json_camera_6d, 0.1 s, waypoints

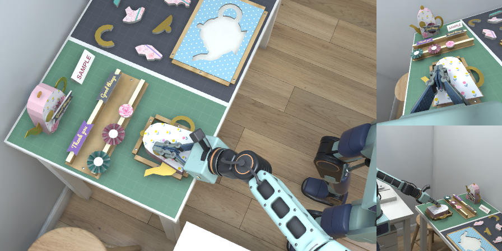R -68 58 1232, -73 -12 67, 42 -86 30, 0. Camera 1251, 0 -33 -94
{"arm": {"position": [-0.068, 0.058, 1.232], "rotation": [-0.538, -0.497, -0.680, 0.418, -0.859, 0.297], "gripper": 0.000}}

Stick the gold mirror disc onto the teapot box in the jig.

{"arm": {"position": [-0.067, 0.061, 1.235], "rotation": [-0.539, -0.497, -0.680, 0.418, -0.859, 0.297], "gripper": 0.001}}
